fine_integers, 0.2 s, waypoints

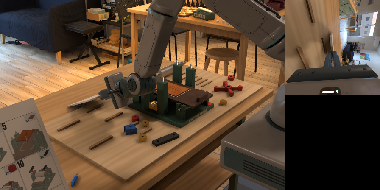R 657 185 81, 88 -6 -47, 47 -2 88, 6. Base. Camera -224 935 615, 62 -66 -42, -74 -67 -2
65659,18517,8066,15950,14982,8913,588,0,0,0

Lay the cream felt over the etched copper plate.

65661,18543,8061,15947,14983,8918,477,0,1,2
